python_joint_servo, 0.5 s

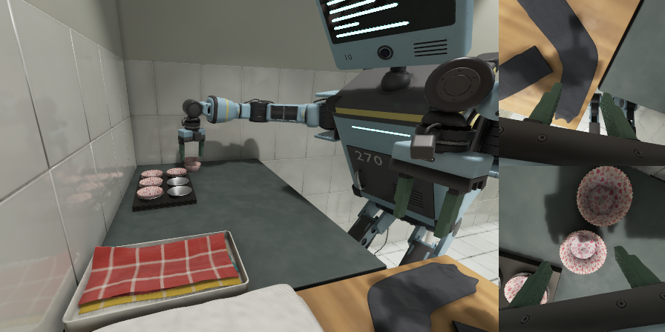R joints 116 70 -79 67 82 -92 68, 529 -620 73, 3 -8 -100, -95 -32 -1, 88. L joints 127 55 -77 124 -78 103 -115, 421 237 163, 0 0 -100, -10 -100 0, 55. Torso joints 320. Base. Camera 844 383 357, -50 -81 -30, -86 52 3
right.servo_j([2.024, 1.226, -1.371, 1.173, 1.423, -1.599, 1.180])
right.gripper.move(0.088)
left.servo_j([2.221, 0.959, -1.336, 2.160, -1.369, 1.793, -2.011])
left.gripper.move(0.055)
torso.move(0.320)
base.move(0.000, 0.000, 0.000)

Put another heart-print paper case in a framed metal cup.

right.servo_j([2.008, 1.227, -1.372, 1.169, 1.422, -1.580, 1.176])
